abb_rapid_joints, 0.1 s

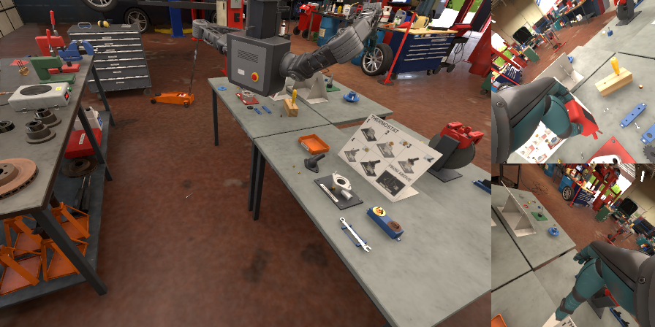R joints 45 131 -17 123 124 -65 16, 354 -419 1370, 0 0 -100, 100 0 0, 96, tips 15 -12 123, 21 106 124, 4 106 125, -13 107 122. L joints 27 102 -28 130 100 -46 -3, 423 325 1143, 0 0 -100, -81 59 0, 36, tips 15 -21 124, 22 -71 125, 5 -72 126, -12 -65 122. Torso joints 440. Base. Camera -1037 -891 1670, 58 52 -63, 70 -72 4
T_ROB_R: MoveAbsJ [45.4,131.2,-17.4,123.3,123.6,-64.7,16.0], vmax, fine, tool0;
T_ROB_R: g_MoveTo 96.0;
T_ROB_R: Set_thumb [14.9,-12.1,123.1];
T_ROB_R: Set_index [21.1,105.7,124.2];
T_ROB_R: Set_middle [3.9,106.3,125.3];
T_ROB_R: Set_ring [-12.5,106.7,121.6];
T_ROB_L: MoveAbsJ [27.2,102.4,-27.7,130.0,100.5,-45.9,-3.3], vmax, fine, tool0;
T_ROB_L: g_MoveTo 35.7;
T_ROB_L: Set_thumb [14.8,-21.2,124.2];
T_ROB_L: Set_index [22.0,-71.5,125.4];
T_ROB_L: Set_middle [4.9,-72.4,125.6];
T_ROB_L: Set_ring [-12.3,-64.8,121.6];
Set_torso [440.4];
Set_base [0.0,0.0,0.0];

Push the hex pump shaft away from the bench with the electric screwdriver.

T_ROB_R: MoveAbsJ [45.3,131.2,-17.3,123.3,123.5,-64.6,16.0], vmax, fine, tool0;
T_ROB_L: MoveAbsJ [27.2,102.2,-27.4,129.9,100.4,-46.2,-3.2], vmax, fine, tool0;
T_ROB_L: g_MoveTo 20.8;
T_ROB_L: Set_thumb [17.8,-60.9,108.3];
T_ROB_L: Set_index [20.5,-47.1,117.3];
T_ROB_L: Set_middle [4.1,-58.4,121.2];
T_ROB_L: Set_ring [-11.8,-63.5,121.3];
Set_base [3.6,8.3,3.3];
